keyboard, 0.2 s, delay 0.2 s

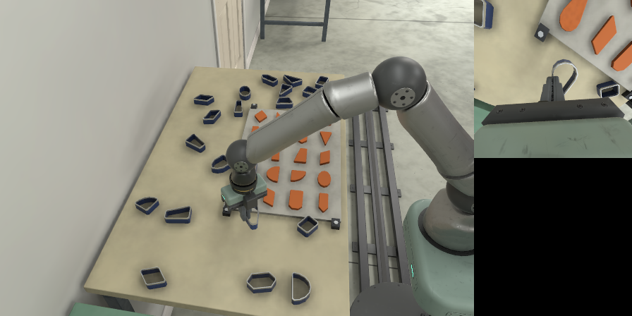R -19 835 647, 0 100 0, 89 0 45, 1. Base. Camera 915, -3 69 72, 100 5 0

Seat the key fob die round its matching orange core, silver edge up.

> w5 q8 x1
